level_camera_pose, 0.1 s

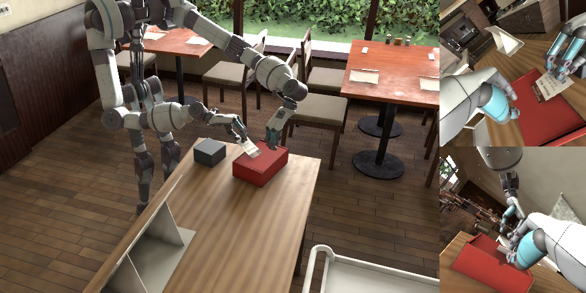R 95 979 1571, 57 71 -41, 57 -71 -42, 2, tips 22 42 152, 30 63 153, 6 67 154. L 231 960 1497, 0 100 0, 59 0 81, 20, tips 22 -38 153, 30 -78 155, 6 -78 154. Base. Camera 1111, -1 54 84, 100 1 0
R524745643557571459557429458002t500500500i500500500m500500500 L558740624500600500559500581020t500500500i500500500m500500500 B500500500

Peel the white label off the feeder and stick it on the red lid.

R524745643557571459557430458000t500505499i500497499m500499500 Lm500500501
